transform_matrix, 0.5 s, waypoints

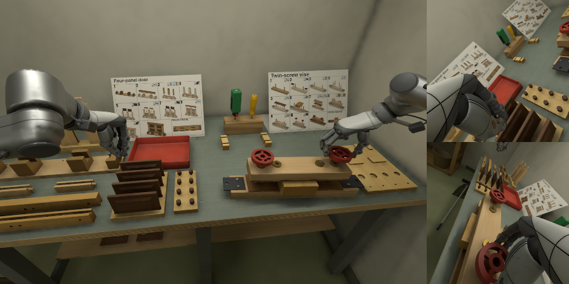R 642 -424 978, 0 -1 -100, 30 95 -1, 64, tips 12 10 134, 26 91 136, 6 90 135, -11 44 64. L 573 239 1053, 0 0 -100, -94 34 0, 0, tips 18 -45 134, 26 -55 135, 6 -53 135, -11 -45 65. Base. Head -1 37. Camera 142 -3 1413, 79 -2 -61, -2 -100 0
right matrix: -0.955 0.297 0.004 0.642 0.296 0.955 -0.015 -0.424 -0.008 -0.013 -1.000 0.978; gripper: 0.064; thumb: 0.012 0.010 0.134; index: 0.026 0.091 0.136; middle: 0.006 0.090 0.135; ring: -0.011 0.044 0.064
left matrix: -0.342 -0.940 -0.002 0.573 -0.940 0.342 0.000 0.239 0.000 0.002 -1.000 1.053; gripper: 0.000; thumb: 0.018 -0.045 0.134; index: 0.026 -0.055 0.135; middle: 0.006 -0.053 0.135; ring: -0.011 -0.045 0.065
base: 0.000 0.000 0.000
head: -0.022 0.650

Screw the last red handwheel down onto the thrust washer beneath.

right matrix: -0.300 0.954 0.000 0.642 0.954 0.300 -0.020 -0.423 -0.019 -0.006 -1.000 0.977; gripper: 0.049; thumb: 0.012 0.019 0.134; index: 0.025 0.087 0.136; middle: 0.006 0.086 0.135; ring: -0.011 0.045 0.061
left matrix: -0.342 -0.940 -0.001 0.573 -0.940 0.342 0.000 0.239 0.000 0.001 -1.000 1.053; thumb: 0.018 -0.048 0.133; index: 0.025 -0.053 0.134; middle: 0.006 -0.053 0.134
head: -0.025 0.650
